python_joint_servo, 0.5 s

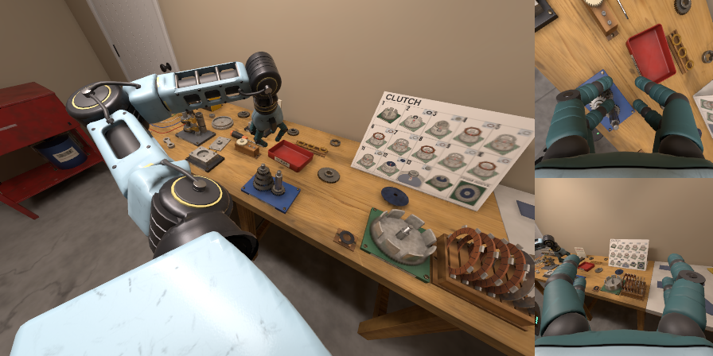R joints 17 58 58 119 -59 86 -92, 335 -341 1348, 67 74 -7, 73 -68 -9, 112, tips 19 -66 131, 19 66 131, -19 66 131, -19 -66 131. L joints 64 112 -51 125 -95 87 9, 357 496 1071, 25 29 -92, 96 -16 21, 28, tips 19 22 131, 19 -22 131, -19 -22 131, -19 21 131. Torso joints 693. Base. Head 59 46. Camera 94 67 1395, 36 60 -72, 86 -51 0
right.servo_j([0.301, 1.011, 1.009, 2.085, -1.030, 1.499, -1.600])
right.gripper.move(0.112)
right.move_thumb(0.019, -0.066, 0.131)
right.move_index(0.019, 0.066, 0.131)
right.move_middle(-0.019, 0.066, 0.131)
right.move_ring(-0.019, -0.066, 0.131)
left.servo_j([1.116, 1.956, -0.891, 2.190, -1.651, 1.517, 0.165])
left.gripper.move(0.028)
left.move_thumb(0.019, 0.022, 0.131)
left.move_index(0.019, -0.022, 0.131)
left.move_middle(-0.019, -0.022, 0.131)
left.move_ring(-0.019, 0.021, 0.131)
torso.move(0.693)
base.move(0.000, 0.000, 0.000)
head.move(1.031, 0.799)

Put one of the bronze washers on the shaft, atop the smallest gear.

right.servo_j([0.301, 1.012, 1.005, 2.087, -1.032, 1.496, -1.599])
left.servo_j([1.115, 1.954, -0.892, 2.186, -1.652, 1.516, 0.164])
left.move_ring(-0.019, 0.022, 0.130)
base.move(-0.072, 0.122, -0.258)
